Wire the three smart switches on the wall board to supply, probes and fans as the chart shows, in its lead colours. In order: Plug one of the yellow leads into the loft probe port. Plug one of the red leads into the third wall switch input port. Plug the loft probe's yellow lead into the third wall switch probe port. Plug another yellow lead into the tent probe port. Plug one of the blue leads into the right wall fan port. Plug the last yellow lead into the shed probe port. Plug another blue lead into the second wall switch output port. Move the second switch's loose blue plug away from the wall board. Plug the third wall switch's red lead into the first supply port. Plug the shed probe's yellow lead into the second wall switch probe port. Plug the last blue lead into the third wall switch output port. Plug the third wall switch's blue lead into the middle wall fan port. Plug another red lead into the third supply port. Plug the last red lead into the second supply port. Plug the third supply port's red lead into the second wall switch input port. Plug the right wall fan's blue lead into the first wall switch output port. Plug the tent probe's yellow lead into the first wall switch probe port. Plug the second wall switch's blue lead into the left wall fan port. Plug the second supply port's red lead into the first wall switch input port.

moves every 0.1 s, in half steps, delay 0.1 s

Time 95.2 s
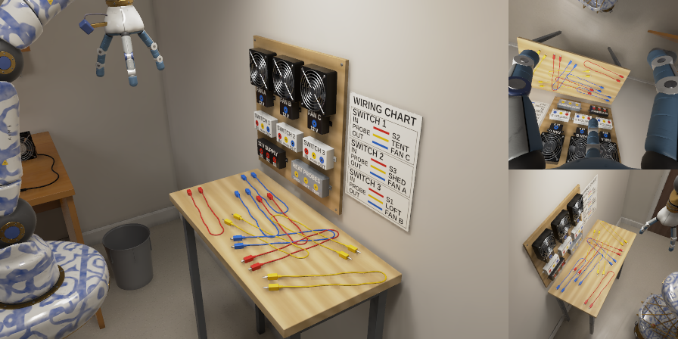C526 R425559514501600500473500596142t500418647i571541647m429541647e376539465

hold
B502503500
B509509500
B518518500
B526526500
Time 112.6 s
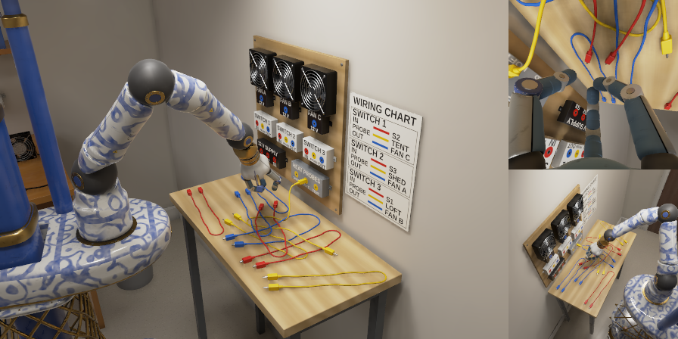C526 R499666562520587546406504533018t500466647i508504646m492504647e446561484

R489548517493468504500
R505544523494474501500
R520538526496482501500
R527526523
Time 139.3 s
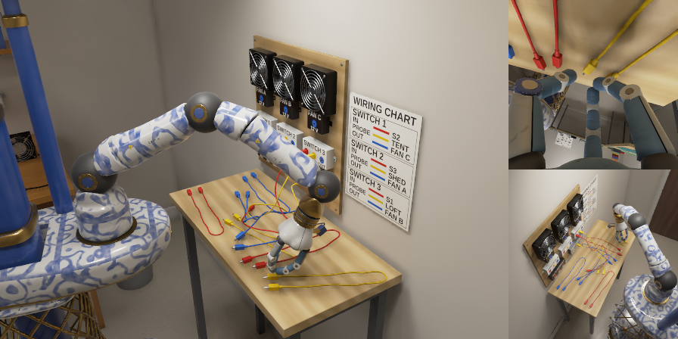C526 R506677478455589501506504400018t500467647i507504647m492504647e468584505

R500500498498500500500
hold
hold
R500514500
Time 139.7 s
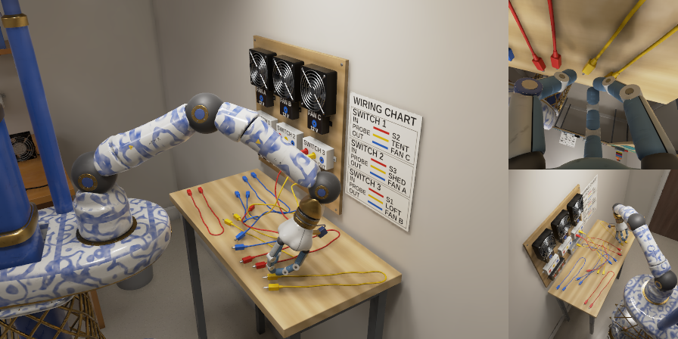C526 R506677478455589500506503400018t500467647i507504647m492504647e468584505

R502528502502498498500
R502530502
R500526500500498500500
R500520500500498500500
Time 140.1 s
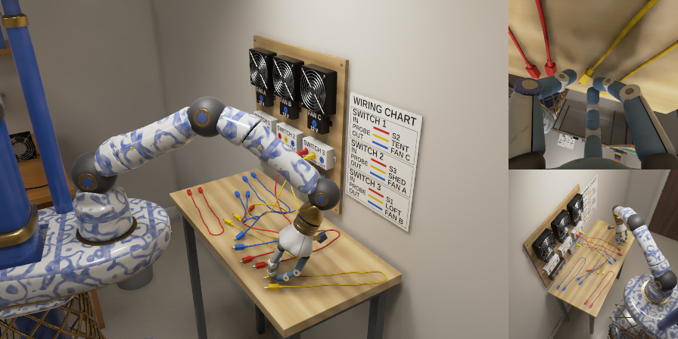C526 R506683478455589500507503400018t500467647i507504647m492504647e469587504

R500512500
hold
R500504500
Ri502502501
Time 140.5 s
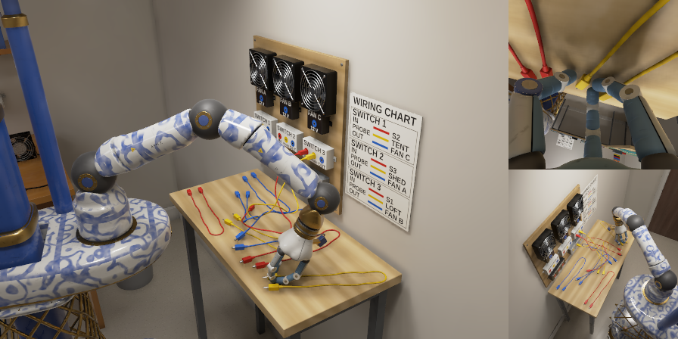C526 R507685478456590500508503400016t500467647i506503646m492504647e470588504

Ri503502502
Ri505503503
Ri507504504
Rt500503500i499499501m503499500
R498504500t500505500i498499501m505498500
R496506501t500505500
Rt500505500
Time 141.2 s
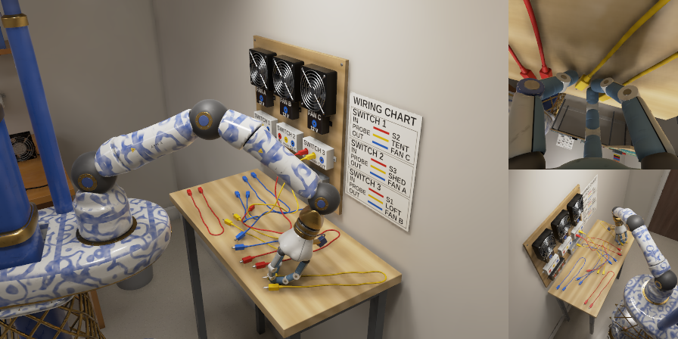C526 R507685478456590500507503400012t500471647i503502646m491503648e470588504

Rt500505500i500500501
Rt500505500
R498500500t500505500
R498486500t500506498i494497496m513495493
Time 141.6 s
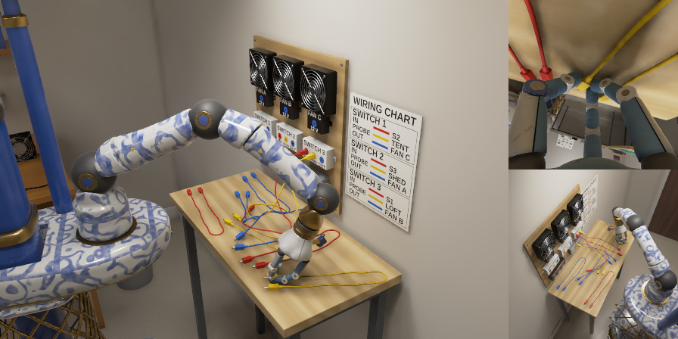C526 R506685478456590500507504400009t500475647i504502646m491503649e470587504

R498466502500498500500t500518491i478488483m528486479
R498452509498484500500t500524487i471484473m534482470
R498452511496470501500i471484474
R499460513496466499500m533483472
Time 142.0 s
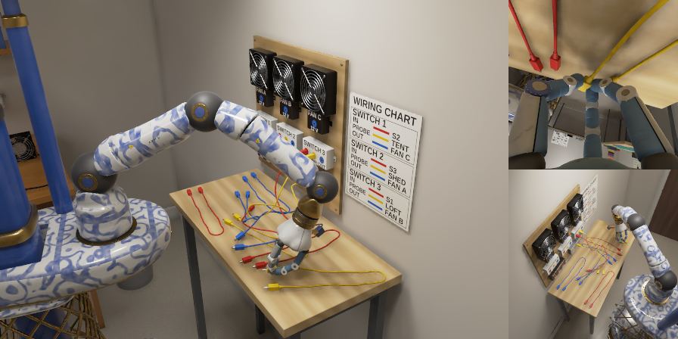C526 R506676479456590493519502402005t500478645i503501646m494502647e467581508

R497468513496464499500
R495472515496462501500
R497476515496464501500
R498486509498478500500
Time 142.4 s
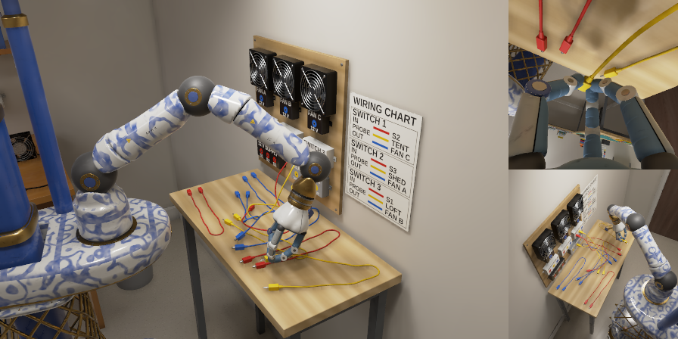C526 R505670482460589479545499411005t500478645i503501646m494501648e462574514

hold
hold
R498490509498484498500
R496482517498468498500
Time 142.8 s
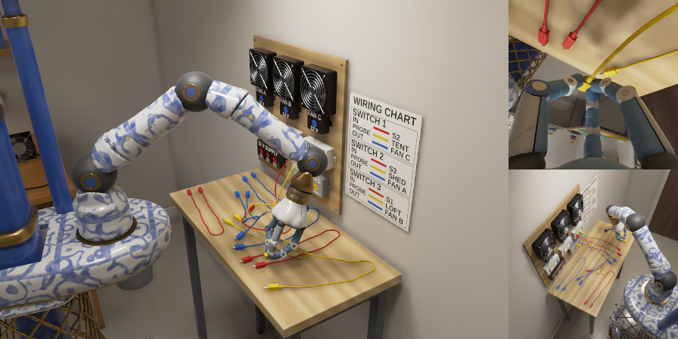C526 R505669483463589475552498415005t500478645i503501646m494501648e461572516

R494478522498462498500
R494482522498462498500
R494482522497464497500
R493482524497462497500
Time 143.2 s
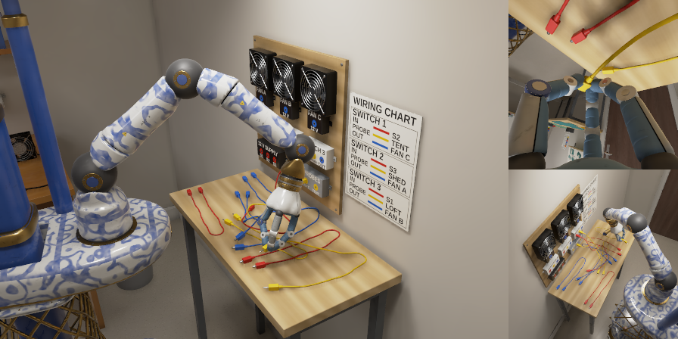C526 R504665487473589464574496433005t500478645i503501646m494501648e454565521

R493484524498462498500
R493486524498464498500
R493488524497464497500
R493490526497462497500
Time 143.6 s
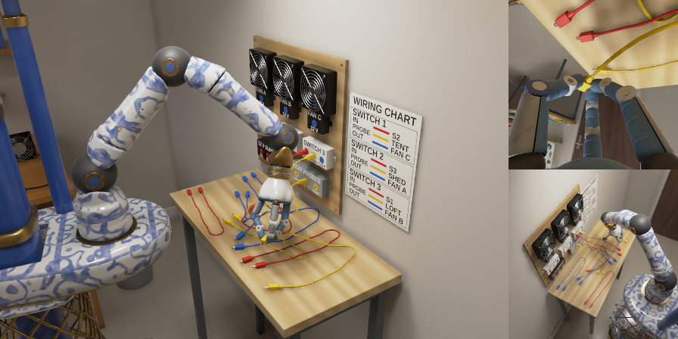C526 R503662492487589457590493457005t500478645i503501646m494501648e446558524

R493490526497462497500
R493490526499464496500
R491490526499462496500
R491492526499462496500
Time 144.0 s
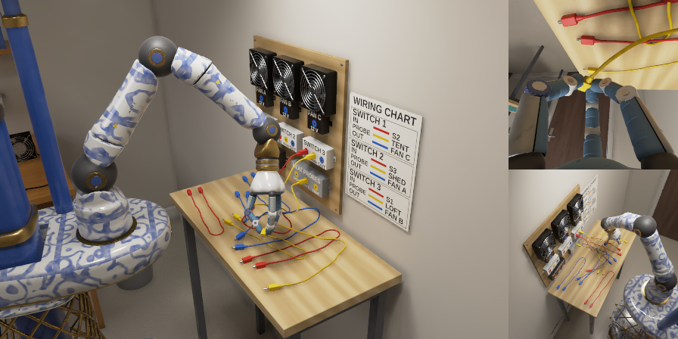C526 R502660498502589454598489485005t500478645i503501646m494501648e438553526

R493492526500462498500
R495492526500464498500
R493494524501464496500
R493494526501462496500
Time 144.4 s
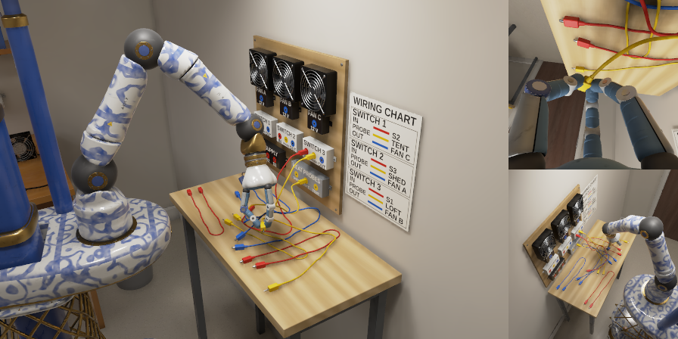C526 R501658504518588456598487513005t500478645i503501646m494501648e430548525

R493494526502462498500
R495494526502462498500
R495496526501464496500
R495496526501464496500
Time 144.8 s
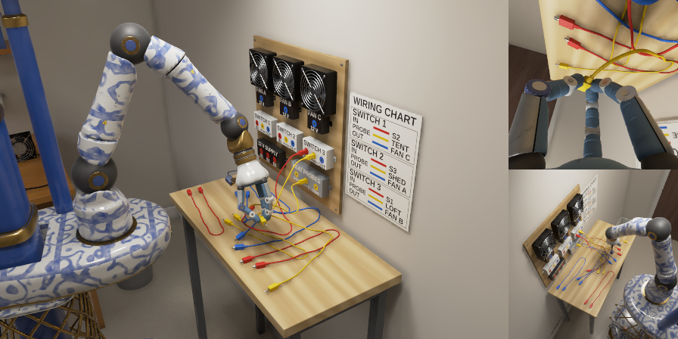C526 R500657510532588464590484541005t500478645i503501646m494501648e424545524

R495496524502462498500
R495496524503462497500
R497498525503462497500
R497498525503464497500
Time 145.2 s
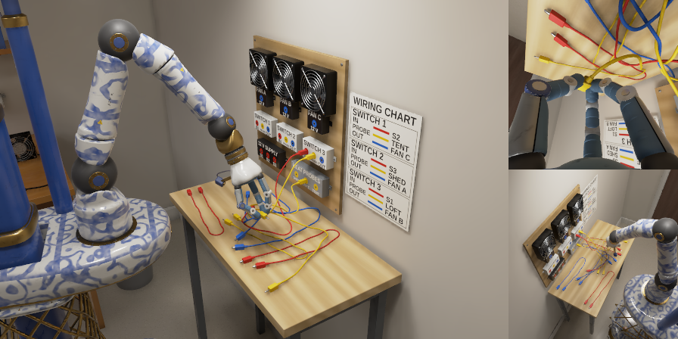C526 R499657516543587476574481565005t500478645i503501646m494501648e418542521

R499498525503464497500
R499498525503462497500
R502498526503462497500
R503500524503462497500
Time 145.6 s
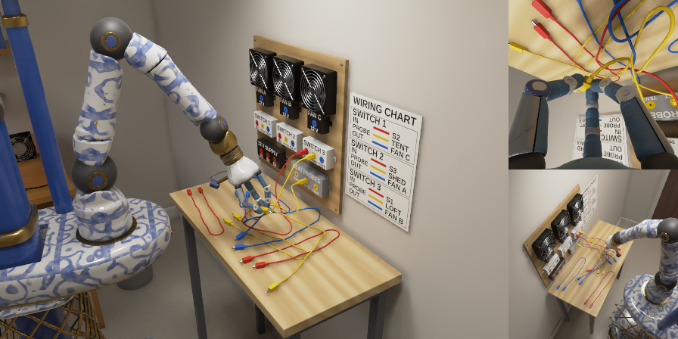C526 R500656522549586491552478582005t500478645i503501646m494501648e416541518

R503500524504462499500
R505502523504462499500
R507504525506462499500t500523487i470484472m534482469
R509504525506462499500t500526485i467482468m537481464
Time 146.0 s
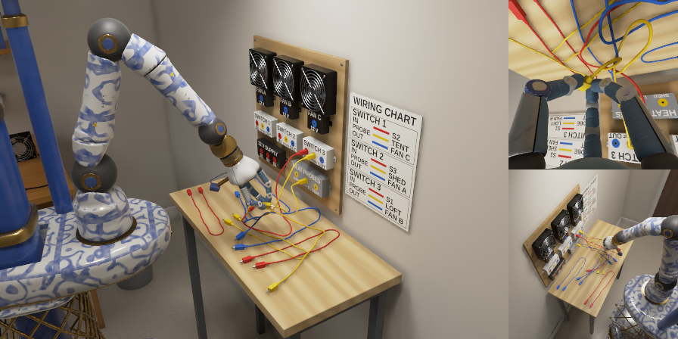C526 R501656528550586508527476593005t500478645i503501646m494501648e417541511

R513504522504462499500t500529483i464480463m539479459
R515504523504462499500t500530482i463480460m540479456
R517506521506462499500
R520506518506462501500
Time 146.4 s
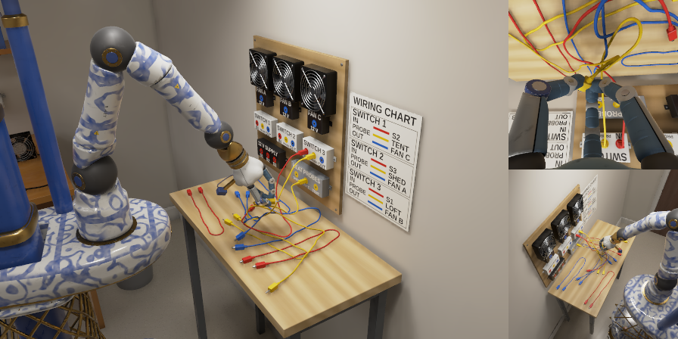C526 R504657533546585524499474597004t500479645i503501645m494501647e424545494

R522506516506460501500t500528483i466481464m539480460
R523506513506462499500t500525486i468482469m536481465e539554408
R525506511506462499500t500522489i471484474m533483471e539560418
R527508512504462501500t500521489i472484475m533483472e542572421
